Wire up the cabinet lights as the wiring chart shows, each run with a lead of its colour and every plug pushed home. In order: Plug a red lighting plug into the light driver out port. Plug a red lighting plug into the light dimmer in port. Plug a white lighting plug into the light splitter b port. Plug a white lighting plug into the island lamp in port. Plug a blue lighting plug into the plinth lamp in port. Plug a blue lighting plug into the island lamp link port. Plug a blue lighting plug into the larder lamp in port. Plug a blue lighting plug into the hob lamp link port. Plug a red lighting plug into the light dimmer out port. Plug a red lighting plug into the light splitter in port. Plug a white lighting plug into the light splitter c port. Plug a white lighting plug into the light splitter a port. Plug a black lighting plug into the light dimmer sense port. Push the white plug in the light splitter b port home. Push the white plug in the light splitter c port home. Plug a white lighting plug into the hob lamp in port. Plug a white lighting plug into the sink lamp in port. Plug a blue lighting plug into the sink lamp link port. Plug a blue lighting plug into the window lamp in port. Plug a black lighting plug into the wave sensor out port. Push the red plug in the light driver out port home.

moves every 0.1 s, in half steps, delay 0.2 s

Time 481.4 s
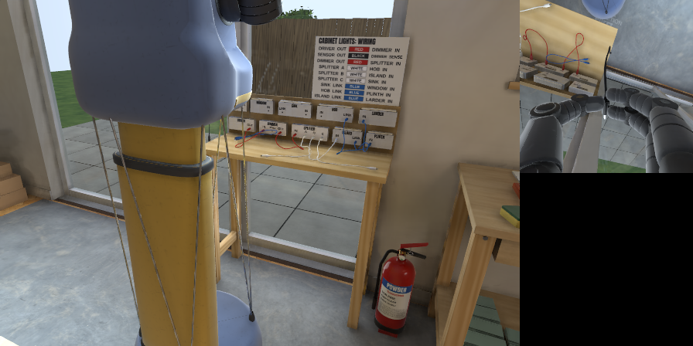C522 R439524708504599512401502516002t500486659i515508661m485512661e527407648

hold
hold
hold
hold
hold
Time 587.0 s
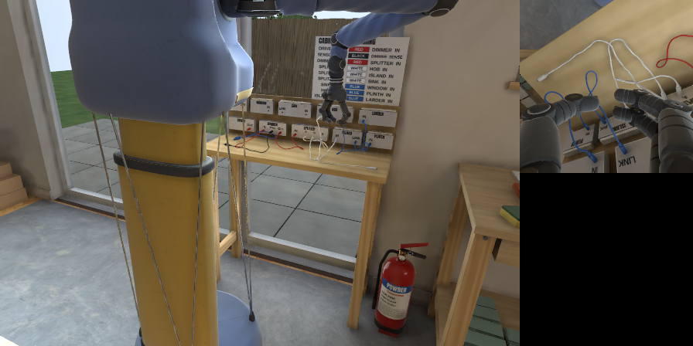C522 R592595632508599506450499587020t500478659i515521660m485521659e639471543

R548542419498546499500e503518420
R548548422500546500500e498518420
R552554428500546500500
R552560435500546500500
R553566445498544499500
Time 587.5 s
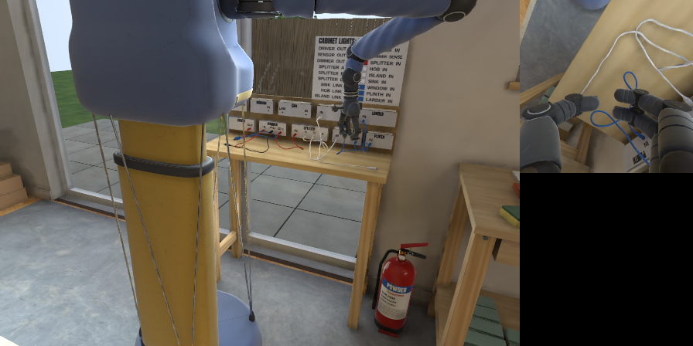C522 R607610609510600501494499600020t500478659i515521660m485521659e640477522

R551566453499542497500
R541562466501538498500
R529554475501532498500
R518540485500526500500
R510530492500520500500e500506507
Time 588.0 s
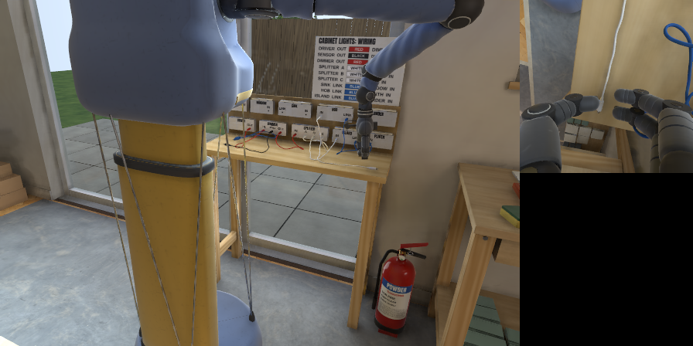C522 R618626599510599497529500596020t500478659i515521660m485521659e639482516

R502520497501512498500e501502505
R500510500501506498500e501502503
R498504499
hold
hold
